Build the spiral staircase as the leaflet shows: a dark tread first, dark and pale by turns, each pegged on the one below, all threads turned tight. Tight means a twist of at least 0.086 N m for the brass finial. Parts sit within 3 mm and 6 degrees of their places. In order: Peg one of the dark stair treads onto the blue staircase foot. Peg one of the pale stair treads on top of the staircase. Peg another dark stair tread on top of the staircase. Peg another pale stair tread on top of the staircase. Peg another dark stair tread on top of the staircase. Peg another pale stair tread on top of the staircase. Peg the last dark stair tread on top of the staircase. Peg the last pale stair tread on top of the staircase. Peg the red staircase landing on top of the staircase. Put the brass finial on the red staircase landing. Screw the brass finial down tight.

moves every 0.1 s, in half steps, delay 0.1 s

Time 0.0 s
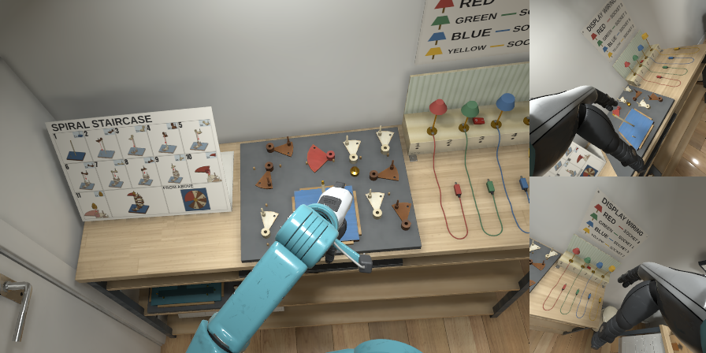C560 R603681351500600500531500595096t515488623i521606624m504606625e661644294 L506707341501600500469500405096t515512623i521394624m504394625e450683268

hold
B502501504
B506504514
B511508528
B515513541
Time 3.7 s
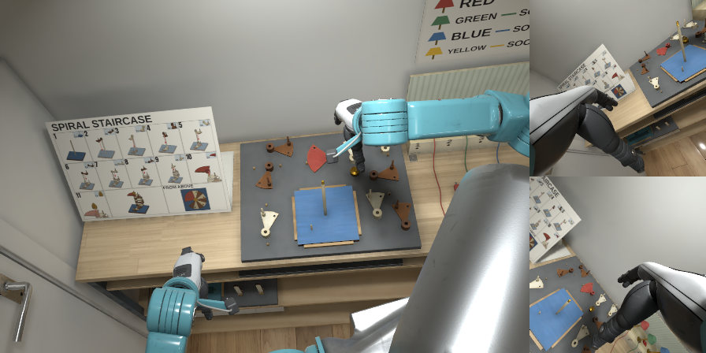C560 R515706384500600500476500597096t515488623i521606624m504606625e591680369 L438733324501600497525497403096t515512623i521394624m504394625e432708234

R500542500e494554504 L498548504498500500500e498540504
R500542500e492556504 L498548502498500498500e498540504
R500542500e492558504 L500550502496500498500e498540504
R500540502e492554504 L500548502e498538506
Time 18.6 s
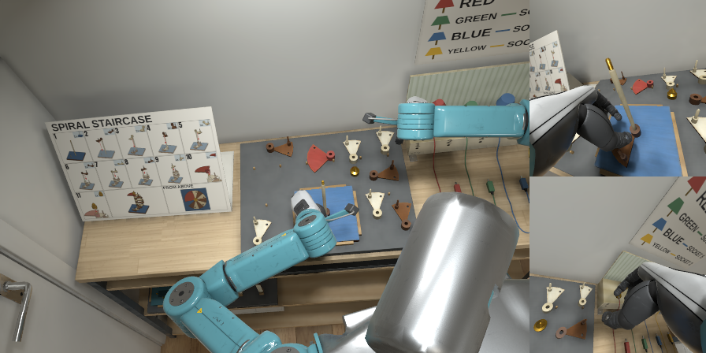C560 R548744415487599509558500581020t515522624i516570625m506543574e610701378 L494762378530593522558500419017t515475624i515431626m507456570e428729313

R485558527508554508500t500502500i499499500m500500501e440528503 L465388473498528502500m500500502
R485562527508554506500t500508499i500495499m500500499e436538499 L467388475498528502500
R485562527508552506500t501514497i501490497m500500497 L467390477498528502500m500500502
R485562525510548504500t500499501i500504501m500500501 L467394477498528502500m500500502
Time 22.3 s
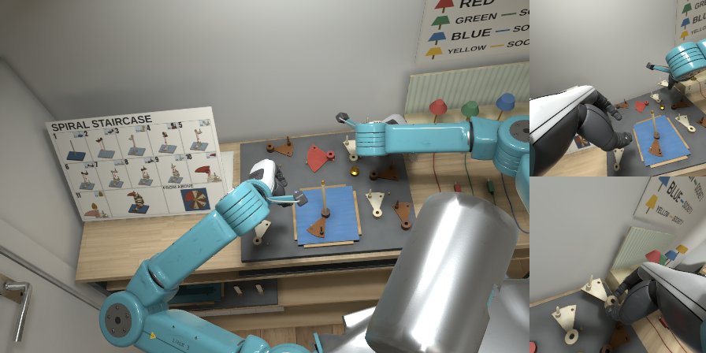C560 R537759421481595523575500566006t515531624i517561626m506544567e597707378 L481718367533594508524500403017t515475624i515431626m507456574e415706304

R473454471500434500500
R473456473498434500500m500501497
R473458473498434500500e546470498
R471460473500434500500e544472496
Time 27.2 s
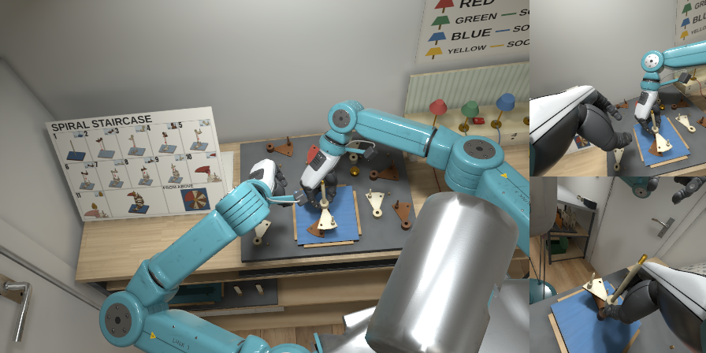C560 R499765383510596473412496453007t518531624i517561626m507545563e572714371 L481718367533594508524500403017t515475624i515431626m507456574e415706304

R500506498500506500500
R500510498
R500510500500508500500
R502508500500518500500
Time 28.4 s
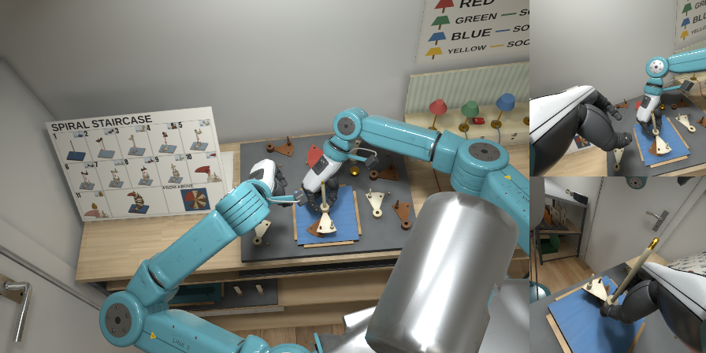C560 R500770383508596472408496460006t517531624i517561626m507545563e575718371 L481718367533594508524500403017t515475624i515431626m507456574e415706304

R498510500500492500500
R500510500502496500500
R500508500
hold
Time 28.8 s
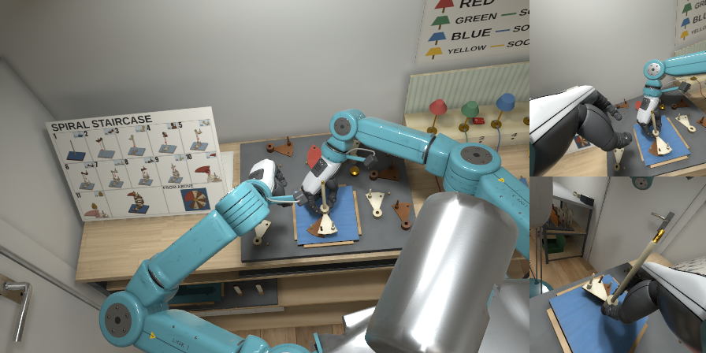C560 R499772383510596473410496456006t517531624i517561626m507545563e572718370 L481718367533594508524500403017t515475624i515431626m507456574e415706304

R500502500
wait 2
Rt501508498i500492498
Rt500499500i500499500
Ri500501500
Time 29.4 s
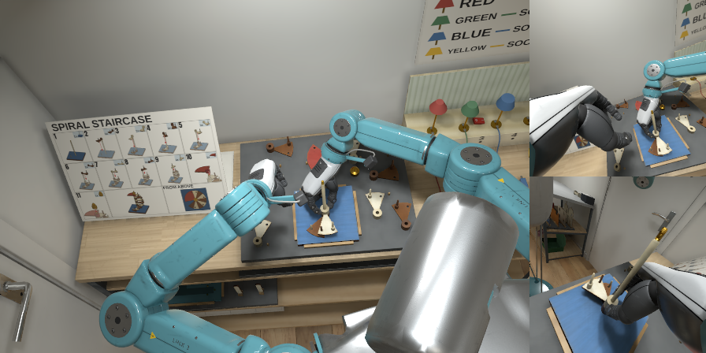C560 R499773383510596473410497456007t517531624i517562626m507545563e572718370 L481718367533594508524500403017t515475624i515431626m507456574e415706304

Rt500498500i501501500
Rt500498500i500502500
Rt500497500i500503500
Rt499495500i499506499m500499504
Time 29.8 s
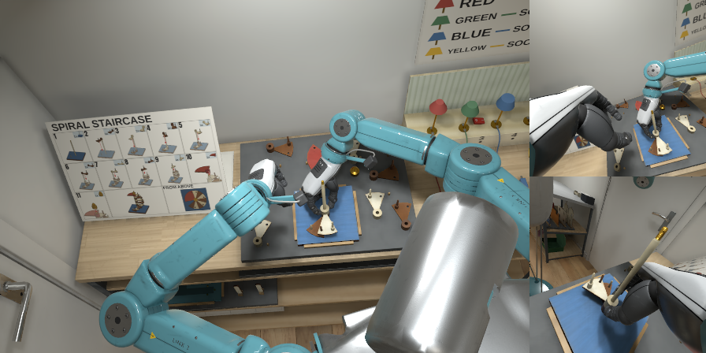C560 R499773383510596473410497456010t517529624i517563626m506545563e572718370 L481718367533594508524500403017t515475624i515431626m507456574e415706304

Rt499497500m500500506
Rt499498500i499503500m500500507
Ri499501500m500500506
R500498500t499500500m500499505
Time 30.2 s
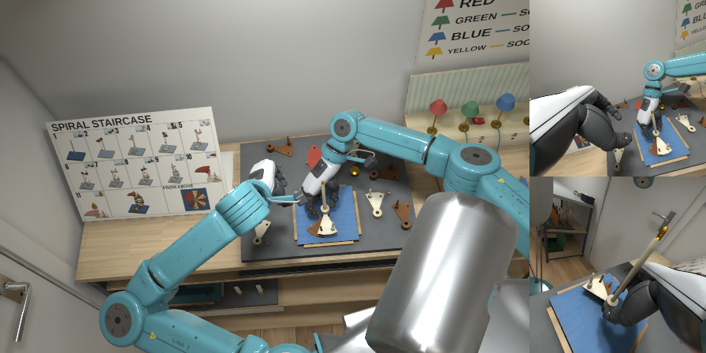C560 R499773383510596473410497456017t516525624i516569625m507544569e572718370 L481718367533594508524500403017t515475624i515431626m507456574e415706304

hold
R500498500t499500500m500500502
R500496500
R498484504500500498500m500500501
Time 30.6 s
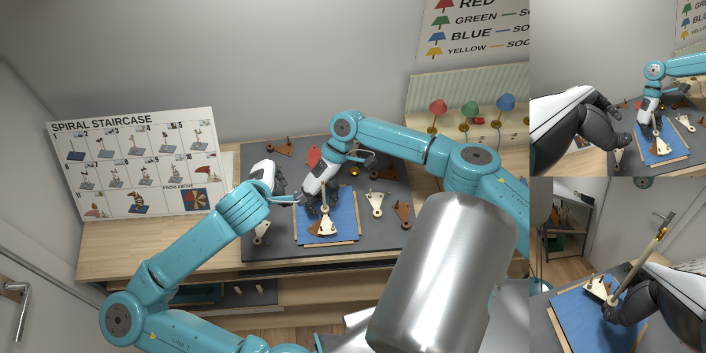C560 R499773383510596473410497456016t515525624i516569625m507543573e572718370 L481718367533594508524500403017t515475624i515431626m507456574e415706304

R492462510502500496500
R503440516504508494500 L496508510
R525424521502522496500e561462531 L493520528
R551422526500534498500e604464540 L490534552500498502500
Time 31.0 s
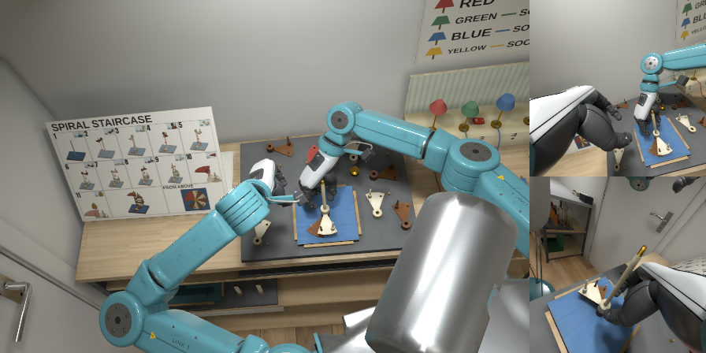C560 R500763386512596474408500460016t515525624i516569625m507543574e576711373 L480720369533594508524500403017t515475624i515431626m507456574e415707304

R567430525496544500500e623470533 L483548575e513520521
R573438521496548500500 L480560589500498502500e517524525
R575442521496550500500 L476564595500498502500
R577446519496550500500 L476566597500498502500
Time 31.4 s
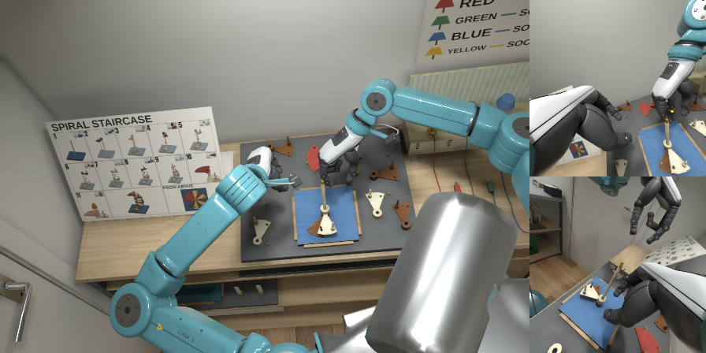C560 R514748391503596471400500492016t515525624i516569625m507543574e603705378 L477730385532594508525500403017t515475624i515431626m507456574e419712310

R579446519496550500500 L476566599500496502500
R579446519496550500500 L476566599
R577446519496550502500 L476566597502498504500
R577448519496550502500 L476568597502498504500
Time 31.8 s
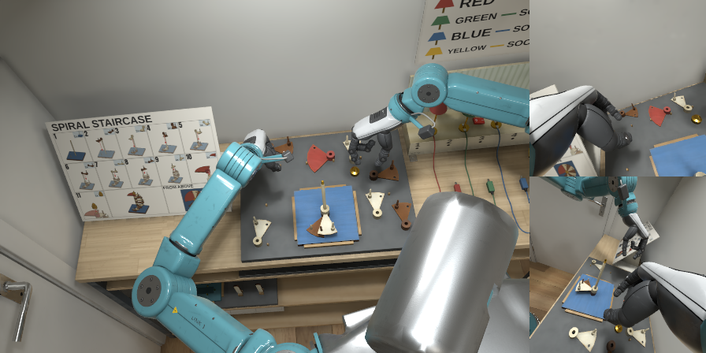C560 R528738395492595470403500525016t515525624i516569625m507543574e620700376 L472743404531595507526499404017t515475624i515431626m507456574e425717317

R579448519496550500500e582462462 L476568597502496504500
R577448517498550500500 L478570593
R575448517498548500500 L480570587502498502500
R565456515498542500500 L483566571502498502500
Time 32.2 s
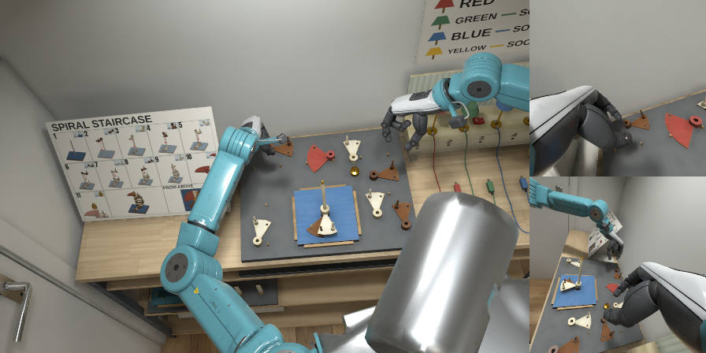C560 R544726399480594474419499559016t515525624i516569625m507543574e639693368 L467757424529595508528499404017t515475624i515431626m507456574e436720328

R549466512498532500500 L488554549
R530478507498520500500 L493536526502498502500
R512490501500510500500 L499516512
R502498500500502500500
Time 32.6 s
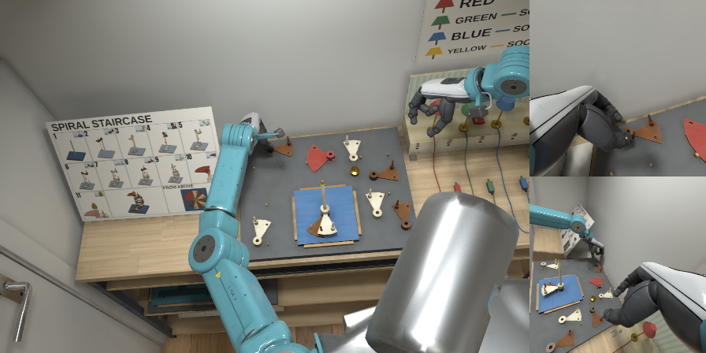C560 R555719402474594478436500577016t515525624i516569625m507543574e647690362 L464769435529596508528500404017t515475624i515431626m507456574e448722335

hold
hold
L498512500
L498526500
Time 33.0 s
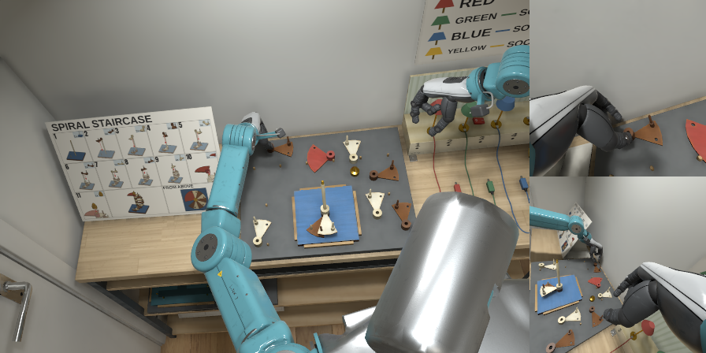C560 R555718402473594479437500578016t515525624i516569625m507543574e647690362 L465770436528596509529500404017t515475624i515431626m507456574e449722336

L500536500
L500536502
L500532502
L500524500
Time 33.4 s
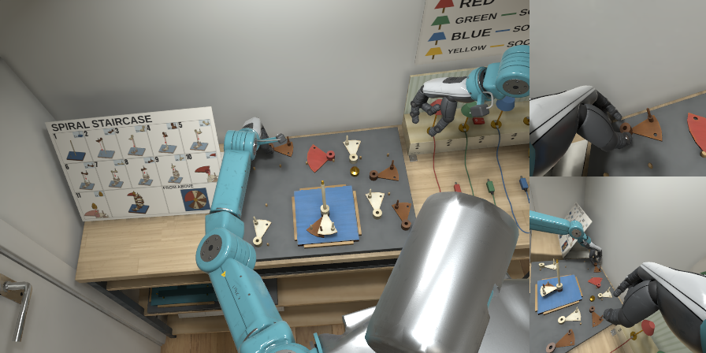C560 R555718402473594478437500577016t515525624i516569625m507543574e647690362 L464777436528596509529500404017t515475624i515431626m507456574e452725336

L500512500
L500504500
hold
hold
Lt500498500i500503500
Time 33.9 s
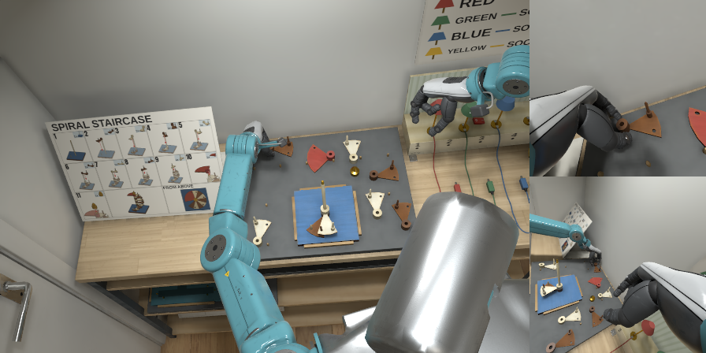C560 R555718401473594479437500577016t515525624i516569625m507543574e647690362 L464779436528596509529500404017t515475624i515431626m507456574e452725336

Lt500496500i500506500
hold
Lt500496500i500506500
Lt500497500i501506500
Lt500497500i501506500
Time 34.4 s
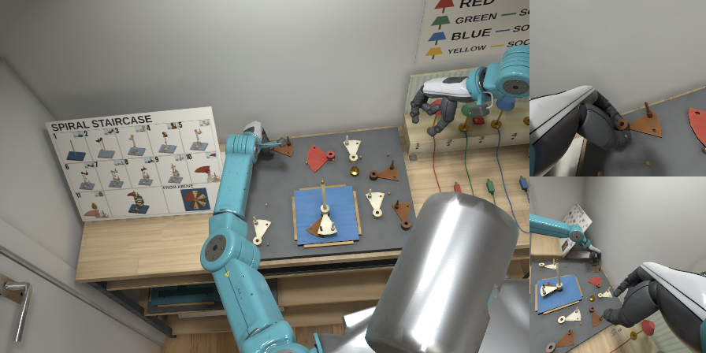C560 R555718401473594478437500577016t515525624i516569625m507543574e647690362 L464779436528596509529500404010t515471624i515437626m507456574e452725336

Lt500499500i501504499
Lt500493498i501508497m500500498
Lt501486496i502513495m500500497
Lt501484495i502514495
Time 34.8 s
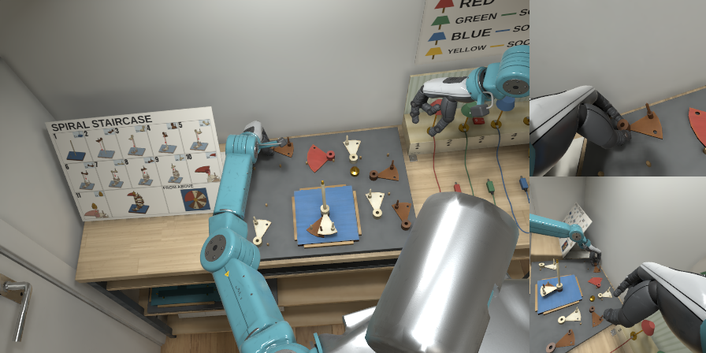C560 R555718402473594478437500577016t515525624i516569625m507543574e647690362 L464779436528596509529500404008t515471624i516440625m507456573e452725336

L500496500t501483495i502515495m500500497
L500474500m500500497
L502446498m500500497e474478497
L509418486500506500500m500500497e458470490
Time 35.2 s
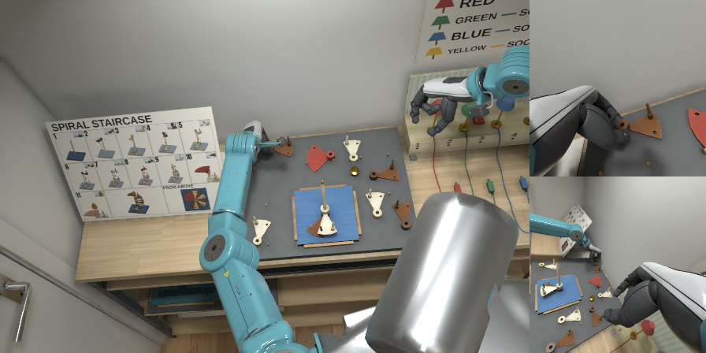C560 R555719402473594478437500577016t515525624i516569625m507543574e647690362 L464776436528596509529500404007t515470624i516440625m507456570e449723336

L519404471498514500500e451470482
L528400457498522500500t502485495m500500497e451472478
L534404449500526500500e453472478
L538410442500530498500m500500497
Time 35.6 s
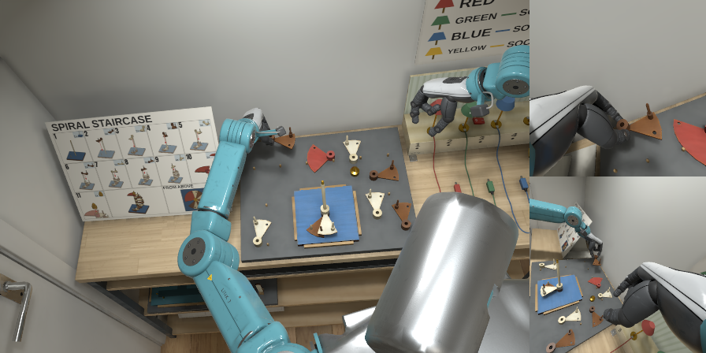C560 R555718402473594478437500577016t515525624i516569625m507543574e647690362 L469756429528596506518501402007t515469624i515440625m507456567e439717331

L541414438498532498500
L545420434498534500500m500499497
L547426432498536500500
L549438428498538498500
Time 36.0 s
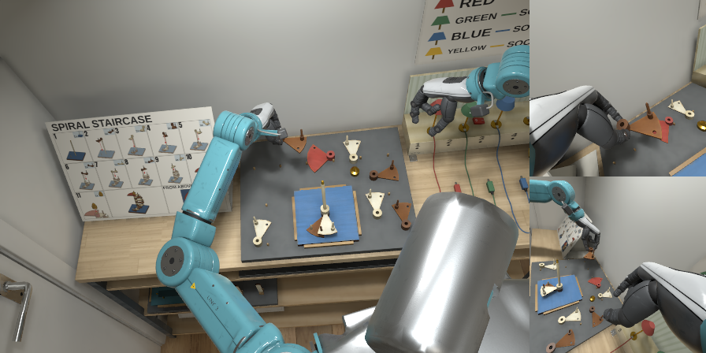C560 R555718402473594478437500577016t515525624i516569625m507543574e647690362 L478738415529596499495501400007t515469624i515440626m507455564e433712327

L551450424498540498500
L553466420498542500500
L557478420498542500500
L557492420498542498500e490502488
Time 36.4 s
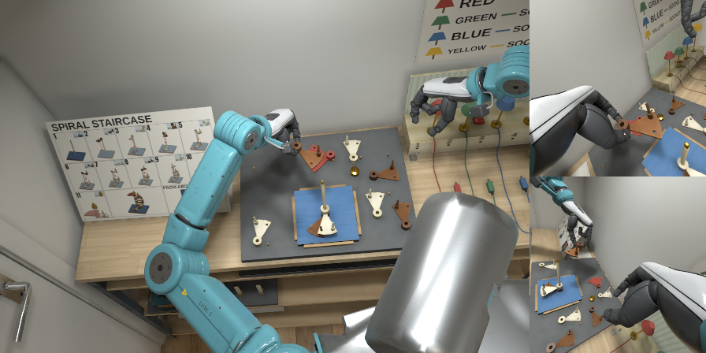C560 R555718401473594478437500577016t515525624i516569625m507543574e647690362 L489729398527596491466500406007t515469624i515440626m507455563e430711325

L553502424498540498500
L540514442500530498500
L524522463500520498500
L511518484
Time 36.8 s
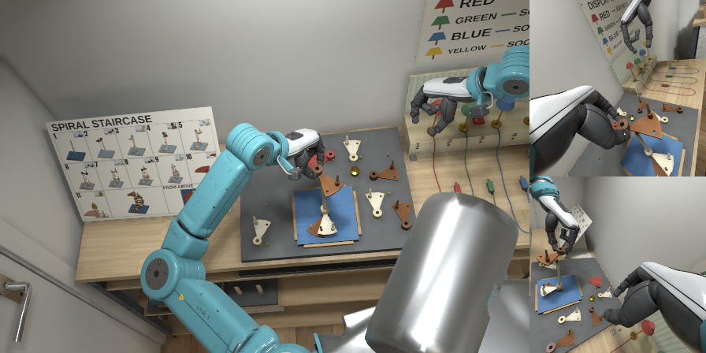C560 R555718401473594478437500577016t515525624i516569625m507543574e647690362 L499730384524596485444501417007t515469624i515440626m507455563e428714322

L504506494498504500500
L502500500
hold
L500502500
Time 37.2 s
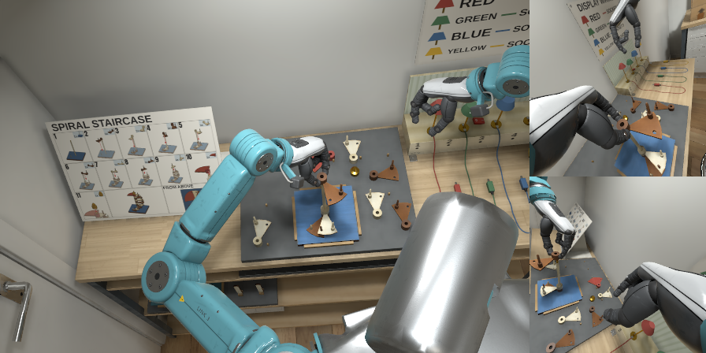C560 R555718401473594479437500577016t515525624i516569625m507543574e647690362 L499731383524596483442500419007t515469624i515440626m507455563e428714323

L500504500500496496500
L500506502500492494500
L500510502
L500516500
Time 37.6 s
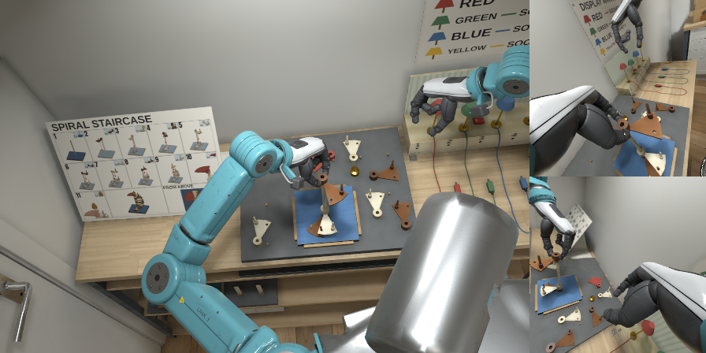C560 R555718401473594479437500577016t515525624i516569625m507543574e647690362 L500732383527595484445501417007t515469624i515440626m507455563e428715321

L500518500
L500518500
L500520500
L500528500
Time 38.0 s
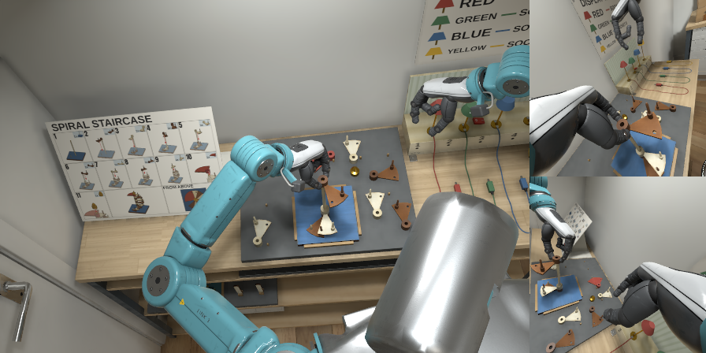C560 R555718401473594479437500577016t515525624i516569625m507543574e647690362 L500736383527595484445501417007t515469624i515440626m507455563e428717320

L498544500t503485496
L500560500
L502572498
L502574498
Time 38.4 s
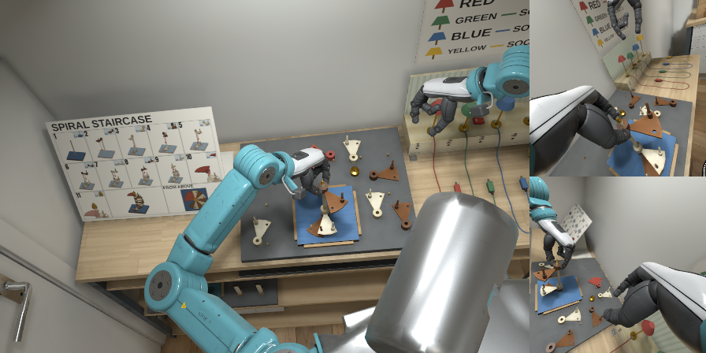C560 R555718402473594478437500577016t515525624i516569625m507543574e647690362 L500747383527595484445501417007t516469624i515440626m507455563e428723318

L500564498
L500550498
L500528498
hold
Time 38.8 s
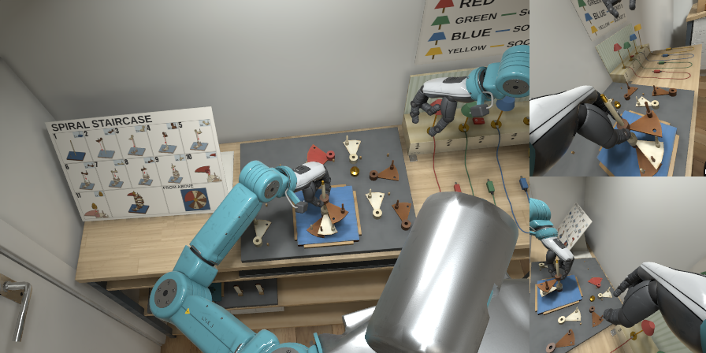C560 R555718402473594478437500577016t515525624i516569625m507543574e647690362 L499759383527595484445501417007t516469624i515439626m507455563e428728315

hold
hold
L502502500
L502506500500504498500
L500510500
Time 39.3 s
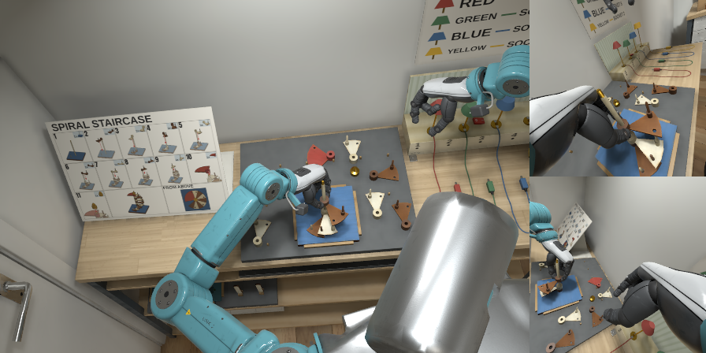C560 R555718402473594479437500577016t515525624i516569625m507543574e647690362 L500760383527595484444502417007t516469624i515439626m507455563e429728315

L500512498
L502510500500508500500
L502508500500518500500
L502508500500520500500
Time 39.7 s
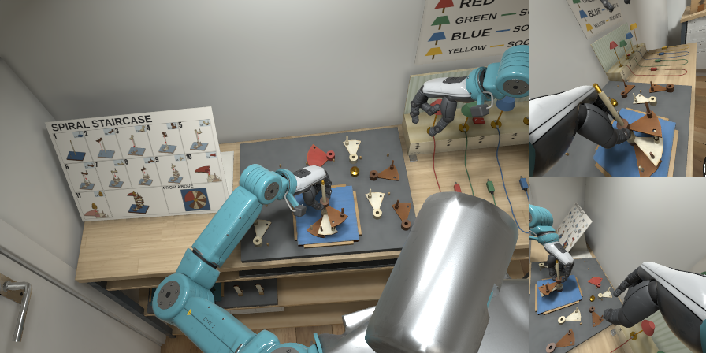C560 R555718402473594479437500577016t515525624i516569625m507543574e647690362 L500762383526595482438502421007t516469624i515439626m507455563e430729316

L502510500
L500510500
L500510498500496500500
L500510498500494500500
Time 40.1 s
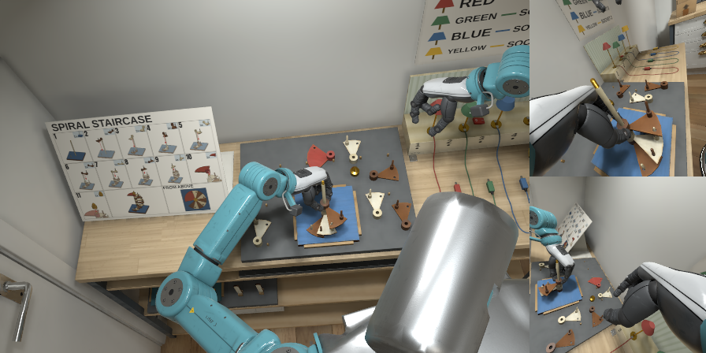C560 R555718402473594478437500577016t515525624i516569625m507543574e647690362 L500764383526595481435502424007t516469624i515439626m507455563e430730316

L500512498500494500500
L500512500500492500500
L500510500500492500500
L500510500500494500500
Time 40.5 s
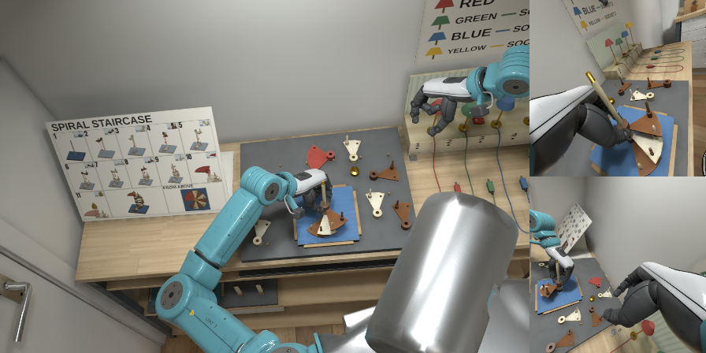C560 R555718402473594478437500577016t515525624i516569625m507543574e647690362 L500766383527595482440502420007t516469624i515439626m507455563e430731315

L500510500
L500508500500498500500
hold
L500502500t501485495
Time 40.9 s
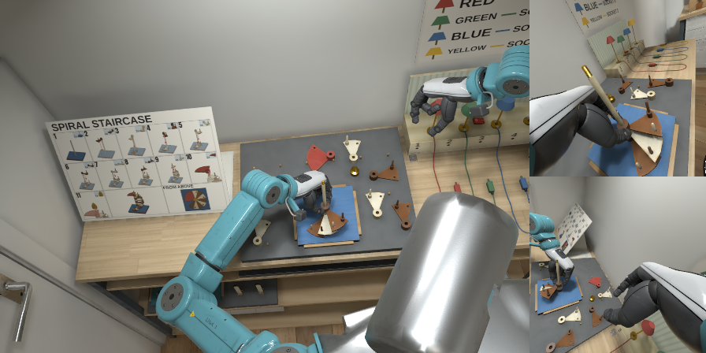C560 R555718401473594479437500577016t515525624i516569625m507543574e647690362 L500768383527595483441502419007t516469624i515440626m507455563e430731314

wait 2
R524500507 Lt500493498i501508497
R549500514 Lt500500501i500501500
R559500516 L500500500t500501500i500499500
R553498512 L500498500t500501500i500498500
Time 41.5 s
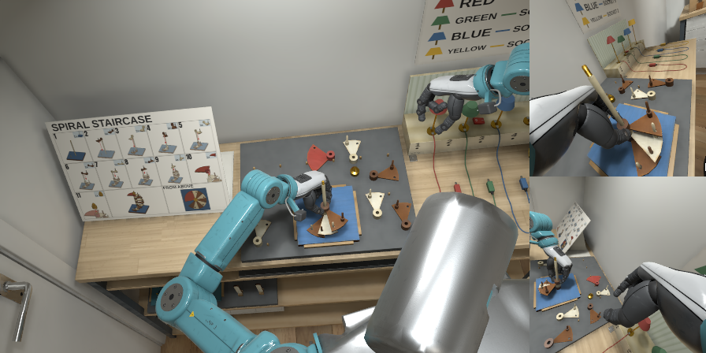C560 R562718403473594479437500578016t515525624i516569625m507543574e652691358 L500768383527595483441502419009t516471625i515439626m507455563e430731314

R530500507 Lt500502500i500498500
L498494500t500502500i499497500
R500500500 L490478508498500502500t500505500i500493500m500501504e494480508
L485458519496498502500t500504500i500494500
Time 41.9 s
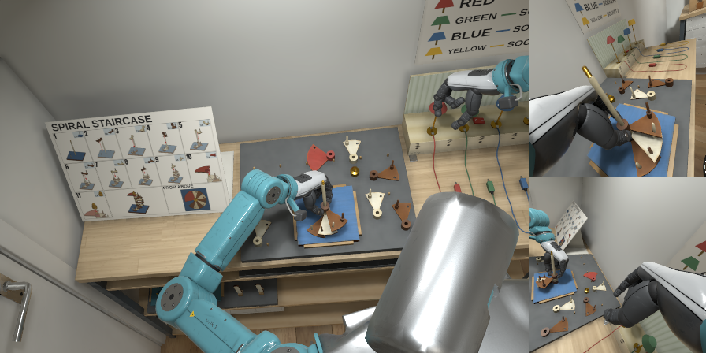C560 R567718405473594479437500578016t515525624i516569625m507543574e654692356 L499767383527595482441502419012t516473624i515436626m507455563e429730315

L494444536496486500500t499502500i500496500m499501508
L510438550498472500500i500499500m499501507
L527444559500460498500m500500503
L537458561500452498500m500500502
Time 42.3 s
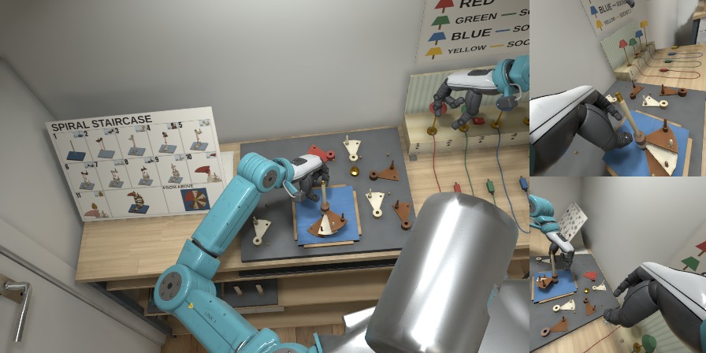C560 R567718405474594478437500577016t515525624i516569625m507543574e654692356 L499756390528594483449500414017t515476624i515431626m506457570e431725320

L540478554500446498500m500500502
L538492548502442498500m500500502
L534502543502438496500m500500502
L530510539502436496500m500500502
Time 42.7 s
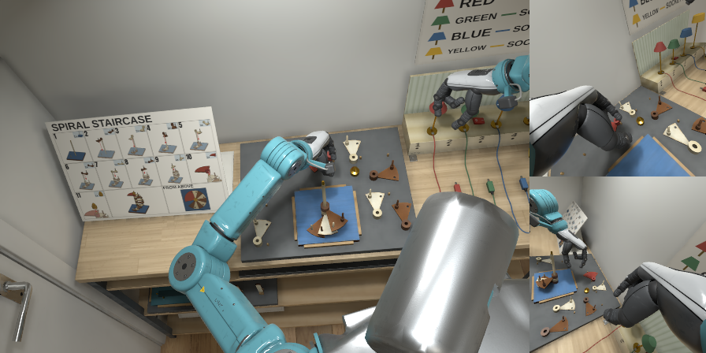C560 R567718405474594478437500577016t515525624i516569625m507543574e654692356 L507751402534594495486499401017t515475624i515431626m506457572e439724328

L527518533502436496500
L527524529502434498500e559518528
L525528527502434498500e567516527
L523528527502434498500e575516527
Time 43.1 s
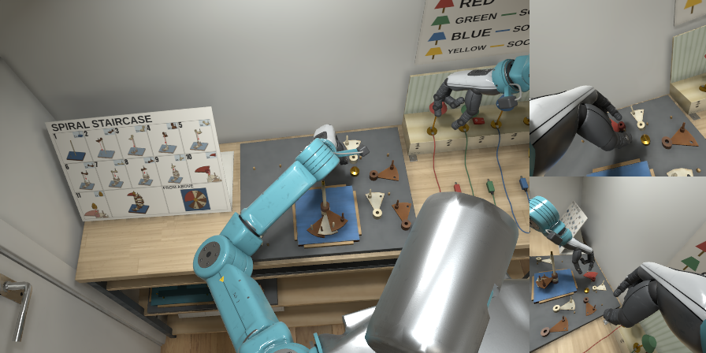C560 R567718405474594478437500577016t515525624i516569625m507543574e654692356 L513754412534593514539500408017t515475624i515431626m506457574e454728336

L523532525502436498500e585516524
L525536525502436498500e591512522
L525540523504438500500e595504518
L523542521502444500500e589490518
